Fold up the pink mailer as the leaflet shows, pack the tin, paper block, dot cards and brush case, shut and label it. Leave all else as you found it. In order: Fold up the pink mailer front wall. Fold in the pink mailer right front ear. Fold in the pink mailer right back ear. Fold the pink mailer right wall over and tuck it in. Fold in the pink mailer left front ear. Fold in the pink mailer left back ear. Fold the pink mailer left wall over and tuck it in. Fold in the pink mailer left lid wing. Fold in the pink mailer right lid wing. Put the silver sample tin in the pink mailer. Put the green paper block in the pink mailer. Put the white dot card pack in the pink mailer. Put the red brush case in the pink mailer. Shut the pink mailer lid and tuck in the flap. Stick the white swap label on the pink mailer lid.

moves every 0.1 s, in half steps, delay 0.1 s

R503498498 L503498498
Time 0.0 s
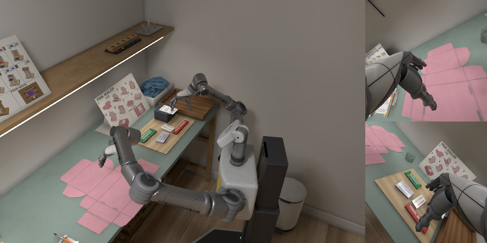C536 R506790691500600500401500512104t509490633i525612635m507613635r489613631e599795697 L419796566500600500599500488104t509510633i525388635m506387635r489387631e469748479

R503496498 L502496499
R501488497e498490501 L502490499e498494504
R501480497e498480501 L501480497e499484503
R501470497e500470500 L502472496e499474503
R503464498e500464500 L502464496e499468503
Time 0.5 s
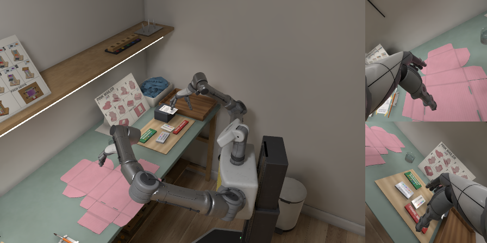C536 R506788691500600500401500512104t509490633i525612635m507613635r489613631e598793697 L419794566500600500599500488104t509510633i525388635m506387635r489387631e469746479

R503454498e498456501 L503454498e498460504
R503448498e498450501 L502448499e499456506
R502442496e496448501 L502444499e501454504
R501448497e496450501 L502448496e501456504
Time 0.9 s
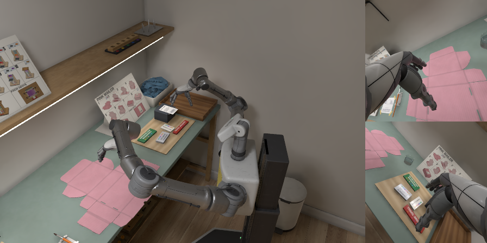C536 R507779691500600500401500512104t509490633i525612635m507613635r489613631e598785697 L419785566500600500599500488104t509510633i525388635m506387635r489387631e469738479

R501454497e498456501 L502454496e499460503
R502456499e500458500 L502458496e498462504
R503454498e500456500 L502456499e498460504
R502454496e500454500 L502454499e498458504
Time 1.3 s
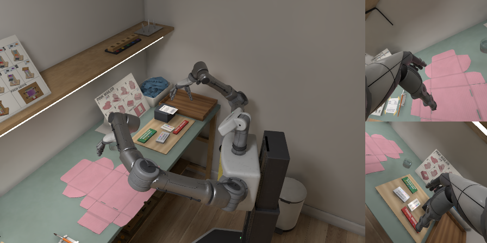C536 R506770691500600500401500512104t509490633i525612635m507613635r489613631e598776698 L419775566500600500599500488104t509510633i525388635m506387635r489387631e469729479

R502452496e500452500 L503452498e498456504
R502450496e500452500 L502452496e499454503
R503454498e500454500 L502454496e499456503
R502454499e500454500 L502454499e499458506
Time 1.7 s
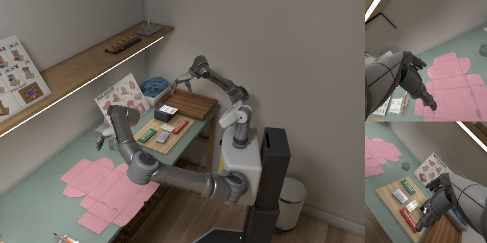C536 R507760691500600500401500512104t509490633i525612635m507613635r489613631e598766697 L419766566500600500599500488104t509510633i525388635m506387635r489387631e469719479

R502454499e500454500 L502456499e498460504
R502452496e498452501 L502454499e498458504
R502452496e498452501 L502452496e499456503
R502454496e500454500 L502454496e499458503
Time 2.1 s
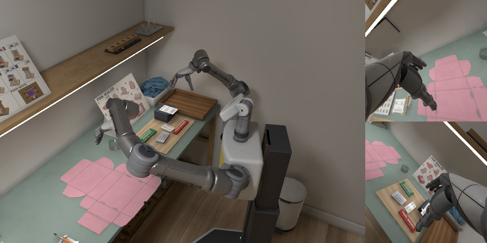C536 R507751691500600500401500512104t509490633i525612635m507613635r489613631e598757697 L419757566500600500599500488104t509510633i525388635m506387635r489387631e469710479

R503454498e498454501 L502454496e499458503
R503454498e498454501 L503454498e498458504
R501450497e498452501 L503450498e499456506
R501454497e498454501 L503456498e498458504
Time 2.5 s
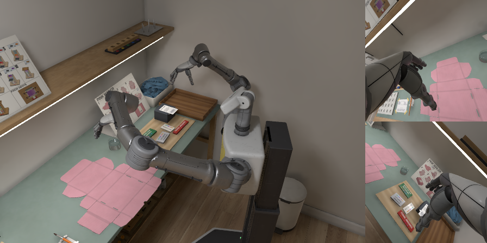C536 R507742691500600500401500512104t509490633i525612635m507613635r489613631e598748697 L419747566500600500599500488104t509510633i525388635m506387635r489387631e469700479

R502452496e498452501 L502452496e498458504
R503452498e500452500 L501452497e498456504
R503450498e500450500 L501450497e499454506
R502452496e500452500 L503452498e499456506
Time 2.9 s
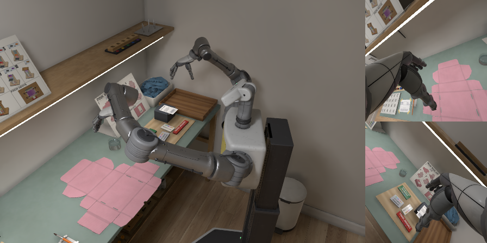C536 R506732691500600500401500512104t509490633i525612635m507613635r489613631e598738697 L419738566500600500599500488104t509510633i525388635m506387635r489387631e469691479

R502452496e498452501 L503452498e499458503
R502456496e500456500 L502458496e498460504
R503462498e502460499 L502464496e497462502
R503472498e502468499 L502474496e498470504
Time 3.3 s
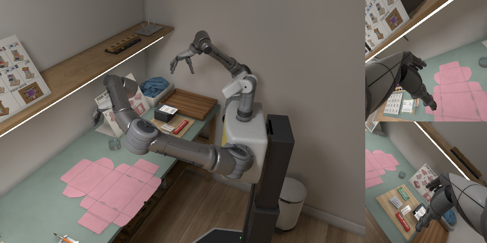C536 R506723691500600500401500512104t509490633i525612635m507613635r489613631e598729697 L419729566500600500599500488104t509510633i525388635m506387635r489387631e469682479

R502482496e500480500 L503482498e498482504
hold
hold
hold
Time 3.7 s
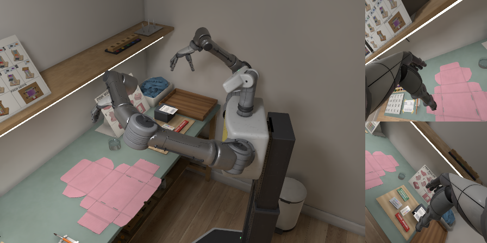C536 R506719691500600500401500512104t509490633i525612635m507613635r489613631e599725697 L419725566500600500599500488104t509510633i525388635m506387635r489387631e469677478

hold
R503496498 L502496496
E502501
E519508
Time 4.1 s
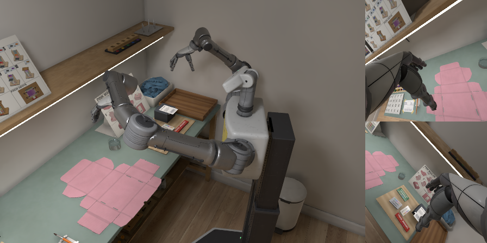C536 R506719691500600500401500512104t509490633i525612635m507613635r489613631e599725697 L419725566500600500599500488104t509510633i525388635m506387635r489387631e469677478

E548521
E578534
E594541
E586538
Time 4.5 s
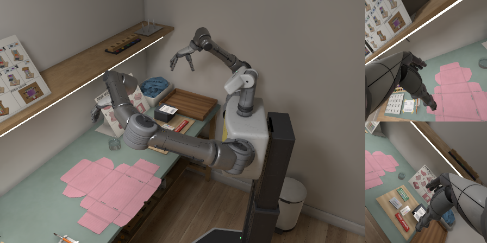C536 R506719691500600500401500512104t509490633i525612635m507613635r489613631e599725697 L419725566500600500599500488104t509510633i525388635m506387635r489387631e469677478

E559525
hold
hold
hold
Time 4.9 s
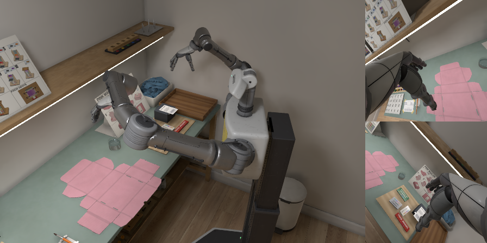C536 R506719691500600500401500512104t509490633i525612635m507613635r489613631e599725697 L419725566500600500599500488104t509510633i525388635m506387635r489387631e469677478

hold
hold
hold
hold
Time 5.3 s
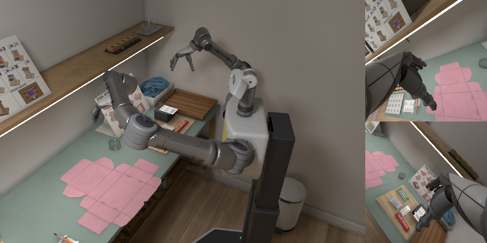C536 R506719691500600500401500512104t509490633i525612635m507613635r489613631e599725697 L419725566500600500599500488104t509510633i525388635m506387635r489387631e469677478

B499507494
B498519484
B497533472
B496544462
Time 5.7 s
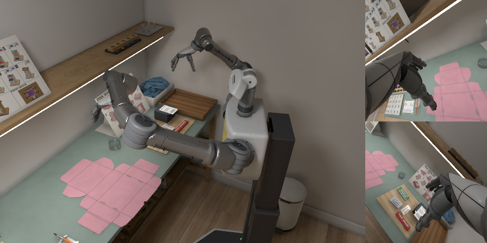C536 R509720691501600499401501514104t509490633i525612635m507613635r489613631e602725694 L420725568500600499599500486104t509510633i525388635m506387635r489387631e468677477

B495555454
B494562448
B494565445
B494565444
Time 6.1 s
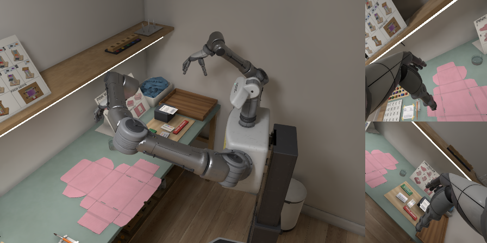C536 R527719676500600500403500526104t509490633i525612635m507613635r489613631e619724670 L423725565500600500597500474104t509510633i525388635m506387635r489387631e459677471

R501500502 B495562447
B495556452
B496547461
B496535471
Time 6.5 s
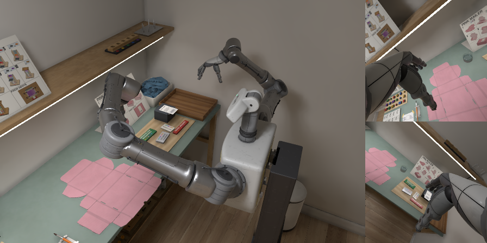C536 R547719658500600500409500540104t509490633i525612635m507613635r489613631e637725637 L427725564500600500591500460104t509510633i525388635m506387635r489387631e449677466

B498522481
hold
hold
hold
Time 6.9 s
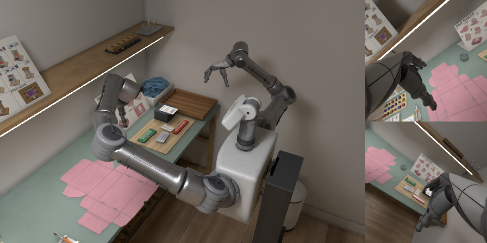C536 R553719649500600500411500546104t509490633i525612635m507613635r489613631e642725624 L428725563500600500589500454104t509510633i525388635m506387635r489387631e444677465

hold
hold
hold
hold
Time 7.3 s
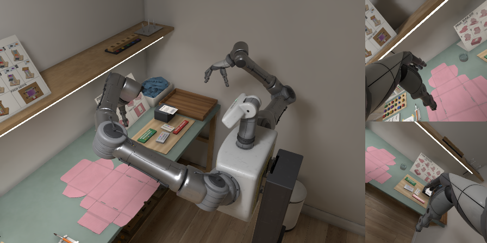C536 R554719651500600500411500546104t509490633i525612635m507613635r489613631e642725624 L428725564500600500589500454104t509510633i525388635m506387635r489387631e444677464

hold
hold
hold
hold
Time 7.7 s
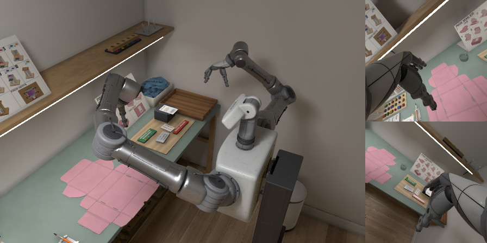C536 R553719651500600500411500546104t509490633i525612635m507613635r489613631e642725624 L428725564500600500589500454104t509510633i525388635m506387635r489387631e444677464

Rt500498500i500503499m500501500
Rt499490496i500513494m500508496r500504498
Rt498480490i500521487m500518489r500509495
Rt498477486i500524482m500524483r500523485
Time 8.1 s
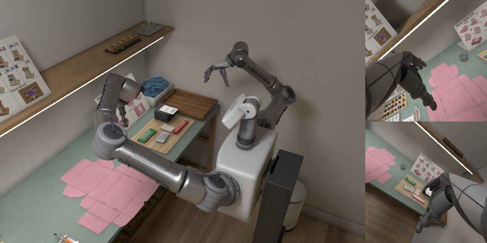C536 R553719650500600500411500546104t508487632i525616633m507615634r489614631e642725624 L428725564500600500589500454104t509510633i525388635m506387635r489387631e444677464

Rt498481486i500518482m500521482r500524482
Rm500512488r500515486
Rm500505494r500506493
Rm500502498r500504495
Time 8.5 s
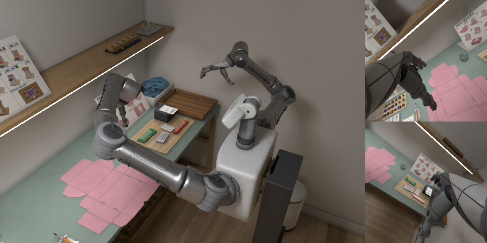C536 R553719651500600500411500546104t506462616i525641613m507641614r489639613e642725624 L428725564500600500589500454104t509510633i525388635m506387635r489387631e444677464

hold
R501500497
R497504499498502501500
R493512499496504500500e489504506
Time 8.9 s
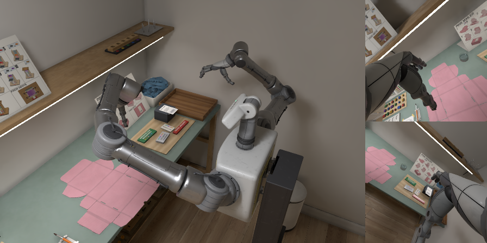C536 R553719651500600500411500546104t506461615i525642612m507643612r488643608e642725624 L428725564500600500589500454104t509510633i525388635m506387635r489387631e444677464

R488520502494506501500e484512508
R480530504492508502500e481520510
R473540505489510501500e479526511
R465548503488510499500e473530514
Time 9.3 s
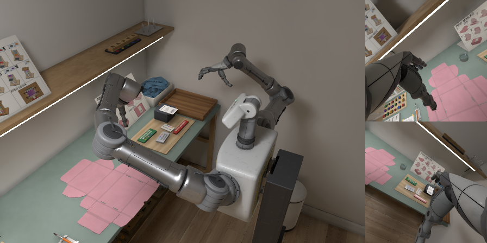C536 R550724651500600495413502549104t506461615i525642612m507643612r488643608e640728625 L428725564500600500589500454104t509510633i525388635m506387635r489387631e444677464

R457556500487512500500e465534516
R447562498487512500500e457540518
R435566493486512499500e449544520
R425572487484512499500e443542521
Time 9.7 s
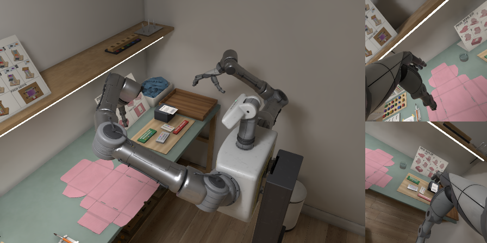C536 R542735652500599485417508556104t506461615i525642612m507643612r488643608e633734629 L428725564500600500589500454104t509510633i525388635m506387635r489387631e444677464

R416574479486512499500e434544521
R409574469487510498500e425542521
R402570459489508497500e423536520
R396568449491508496500e411534520
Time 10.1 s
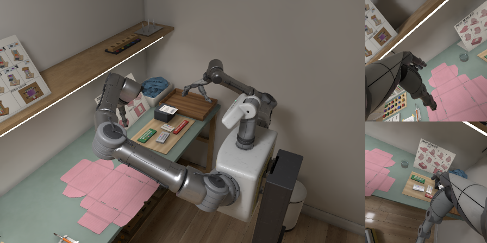C536 R525751648501597474422517561104t506461615i525642612m507643612r488643608e620742633 L428725564500600500589500454104t509510633i525388635m506387635r489387631e444677464

R393564439494506497500e407530517
R394558432497504495500e402522516
R397554425500502496500e403514513
R402548421503500496500e401508509
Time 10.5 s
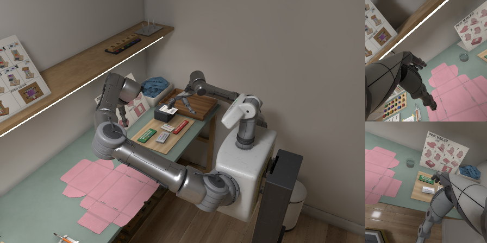C536 R503765637505595469426524563104t506461615i525642612m507643612r488643608e601747637 L428725564500600500589500454104t509510633i525388635m506387635r489387631e444677464

R407542418505500497500e402498507
R416534418508498498500e404492503
R425530422511498499500e410488500
R434526426513498500500e416484499
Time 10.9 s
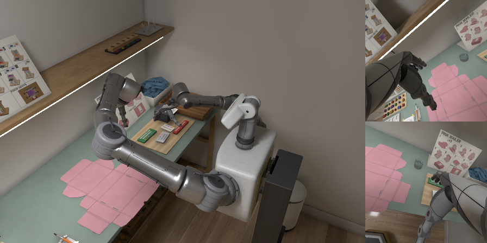C536 R484774621509596472427525564104t506461615i525642612m507643612r488643608e582747638 L428725564500600500589500454104t509510633i525388635m506387635r489387631e444677464

R444522432513498500500e421480496
R454518438512496501500e429478494
R461514448512496501500e440480493
R470512457512498501500e446482492
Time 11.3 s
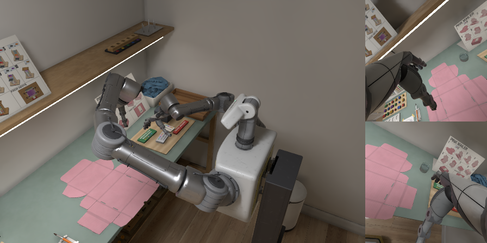C536 R472780607511598482426520564104t506461615i525642612m507643612r488643608e566743637 L428725564500600500589500454104t509510633i525388635m506387635r489387631e444677464

R477508465510498502500e456480494
R483506473508498503500e465484494
R489504479505498502500e475488495
R495502487e482490496
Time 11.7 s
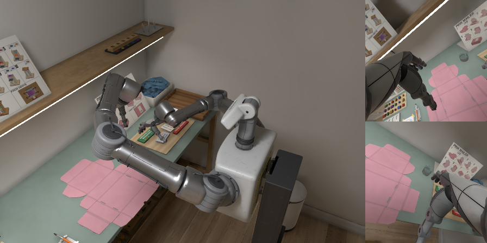C536 R466782601511599489425515565104t506461615i525642612m507643612r488643608e557738636 L428725564500600500589500454104t509510633i525388635m506387635r489387631e444677464

Re492498497
R501498497
hold
hold
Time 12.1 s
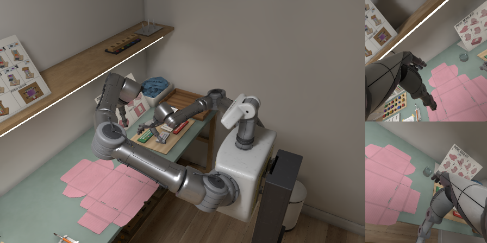C536 R466783599511599490425514564104t506461615i525642612m507643612r488643608e555737636 L428725564500600500589500454104t509510633i525388635m506387635r489387631e444677464

R501498497502500499500
hold
hold
L506500499503500496500
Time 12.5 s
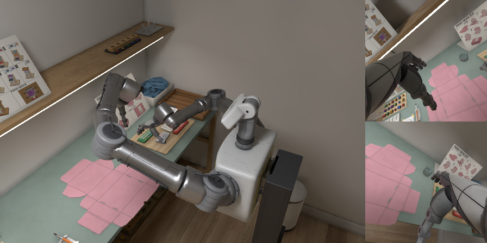C536 R466783599511599491425514564104t506461615i525642612m507643612r488643608e555737636 L428725564500600500589500454104t509510633i525388635m506387635r489387631e444677464

L517502502509498491500
L531506508517494480500e495508496
L545506512523490470500e495506491
L557502518529486460500e493510488
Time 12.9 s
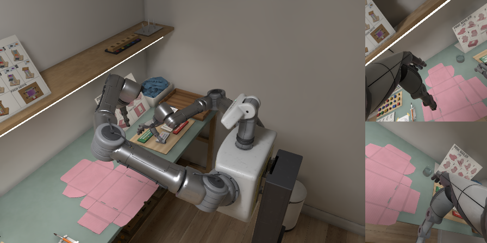C536 R466783599511599491425514564104t506461615i525642612m507643612r488643608e555737636 L432726566507600506590496456104t509510633i525388635m506387635r489387631e444678464

L568498521535482450500e489516483
L577492523537476437500e487520480
L585478523540468425500e487520475
R501498497 L585462523540460413500e486524469
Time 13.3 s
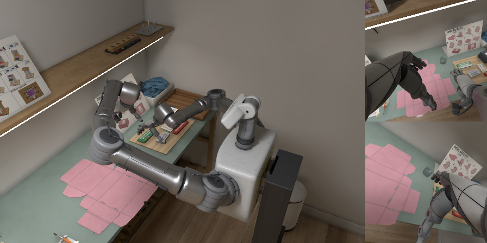C536 R466783599511599491425514564104t506461615i525642612m507643612r488643608e555737636 L446726572536588530590475464104t509510633i525388635m506387635r489387631e442679460

L579444522540452400500e484526465
L565430520537446386500e483530464
L543416518533440374500e483534459
L514406513528434363500e483540459
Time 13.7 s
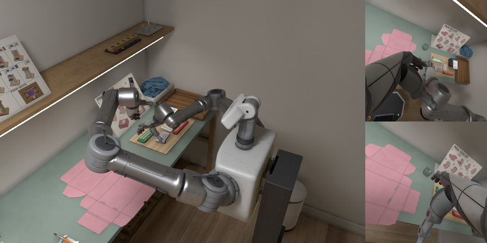C536 R466782599511599491425514564104t506461615i525642612m507643612r488643608e555737636 L464714579564538566566428478104t509510633i525388635m506387635r489387631e440682453

L482406509524432352500e482548462
L448416505521430342500e480560463
L416436495517430335500e481568465
L390462484517430331500
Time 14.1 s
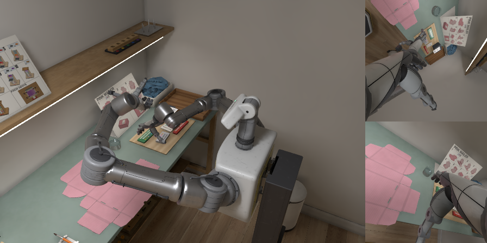C536 R466782599511599491425514564104t506461615i525642612m507643612r488643608e555737636 L460692583525472592483405475104t509510633i525388635m506387635r489387631e437689445

L372496472516430329500
L365534458518430328500
L371570444518432332500e490594472
L382602431517430339500e493588465
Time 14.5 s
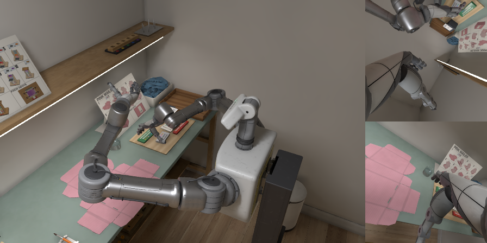C536 R466782599511599491425514564104t506461615i525642612m507643612r488643608e555737636 L431691578443483580423476440104t509510633i525388635m506387635r489387631e435702437

L399628420516428349500e496582466
L421648410513426357500e500578470
L443658401509424371500e505568466
L463664391502422384500
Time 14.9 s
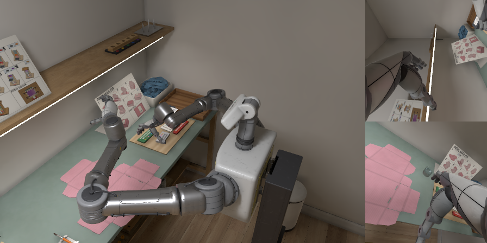C536 R465782599511599491425514564104t506461615i525642612m507643612r488643608e555737636 L409718561430553547479547414104t509510633i525388635m506387635r489387631e434718430

L481660386496422398500
L495652383492424412500
L509638384487428428500
L518620389482434440500
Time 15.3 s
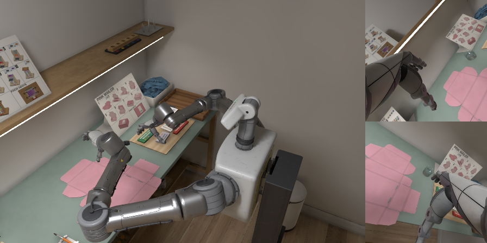C536 R465783599511599491425514564104t506461615i525642612m507643612r488643608e555737636 L406753538469593519557534426104t509510633i525388635m506387635r489387631e436729421

L523600398481442451500
L524582408481450460500
L524564422481460469500
L522546439484470479500
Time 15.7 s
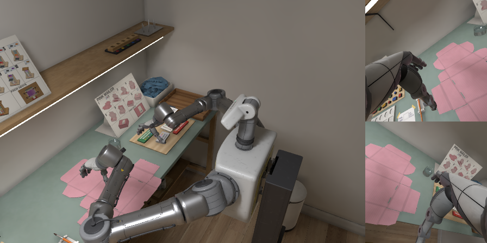C536 R465782599511599491425514564104t506461615i525642612m507643612r488643608e555737636 L411775516502600503590500456104t509510633i525388635m506387635r489387631e439735414

L517528459488478486500
L510514477492488493500
hold
hold
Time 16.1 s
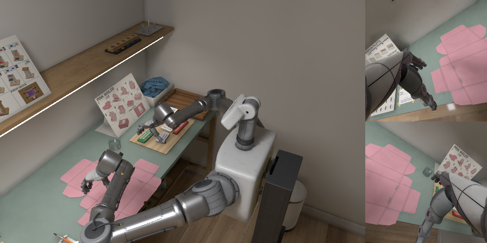C536 R465782599511599491425514564104t506461615i525642612m507643612r488643608e555738636 L415782507513599497595487471104t509510633i525388635m506387635r489387631e440736411

hold
hold
hold
L504496498
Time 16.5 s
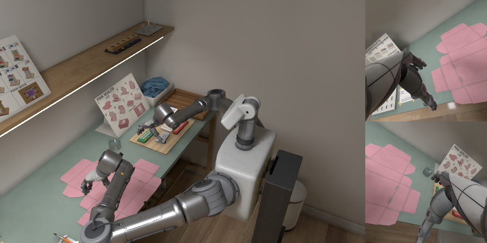C536 R465783599511599491425514564104t506461615i525642612m507643612r488643608e555738636 L415782507513599496595486472104t509510633i525388635m506387635r489387631e440736412

hold
hold
hold
R475530513t500501500i500498502m500497502r500498503 L475532513
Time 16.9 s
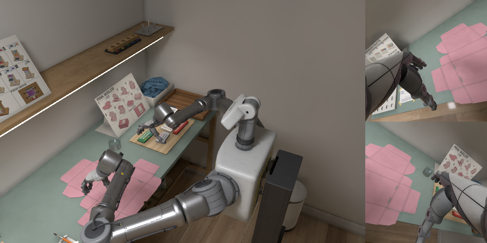C536 R465782599511599491425514564104t506461615i525642612m507643612r488643608e555738636 L415782506513599496595486472104t509510633i525388635m506387635r489387631e440736411

R450564529t500504503i500494506m500494506r500494506 L450564529
R435586536t501507506i500491509m500491509r500491509 L435586536
R435586536t501509509i500490510m500490510r500490509 L437588535
R444586532500500504500t501511508i500489509m500489509r500490509e471542475 L444588532e502542546
